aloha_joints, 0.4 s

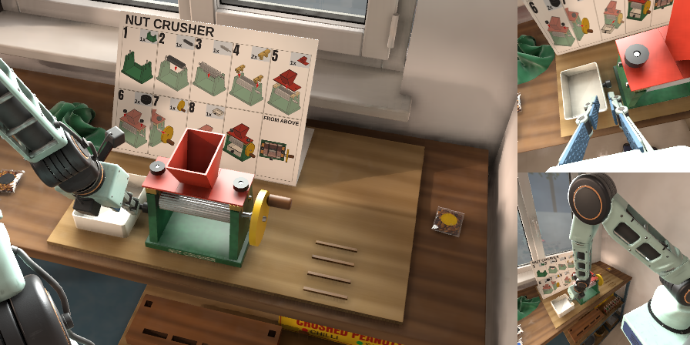R joints -63 49 -25 125 -10 -17 -137, 449 280 94, 48 14 -87, 29 -96 0, 23. Torso joints 450. Base. Camera -100 -344 948, 61 37 -70, 52 -85 0
[-1.093, 0.848, -0.435, 2.183, -0.166, -0.295, -2.400, 0.16, 0.450, 0.000, 0.000, 0.000]

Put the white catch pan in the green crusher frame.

[-1.080, 0.901, -0.424, 2.147, -0.164, -0.312, -2.389, 0.16, 0.450, 0.000, 0.000, 0.000]
